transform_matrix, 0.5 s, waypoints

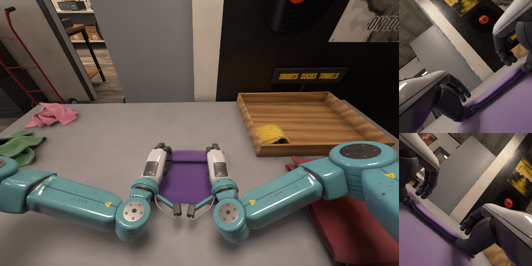R 512 -35 860, 70 9 -71, 71 0 70, 20, tips 15 29 124, 21 64 125, 4 65 125. L 515 107 860, 70 -10 -71, -71 -1 -70, 21, tips 15 -29 124, 21 -65 125, 4 -64 125. Base. Head 0 43. Camera 187 0 1282, 73 0 -68, 0 -100 0
right matrix: -0.066 0.711 0.700 0.512 0.996 -0.001 0.095 -0.035 0.068 0.703 -0.708 0.860; gripper: 0.020; thumb: 0.015 0.029 0.124; index: 0.021 0.064 0.125; middle: 0.004 0.065 0.125
left matrix: -0.067 -0.711 0.700 0.515 -0.995 -0.006 -0.102 0.107 0.077 -0.703 -0.707 0.860; gripper: 0.021; thumb: 0.015 -0.029 0.124; index: 0.021 -0.065 0.125; middle: 0.004 -0.064 0.125
base: 0.000 0.000 0.000
head: 0.000 0.749

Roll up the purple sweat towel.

right matrix: -0.058 0.787 0.614 0.495 0.995 -0.001 0.096 -0.034 0.076 0.616 -0.784 0.871; gripper: 0.021; thumb: 0.015 0.029 0.125; index: 0.021 0.065 0.125
left matrix: -0.057 -0.787 0.615 0.498 -0.995 -0.005 -0.099 0.107 0.081 -0.617 -0.782 0.871; middle: 0.004 -0.064 0.126
head: -0.003 0.749
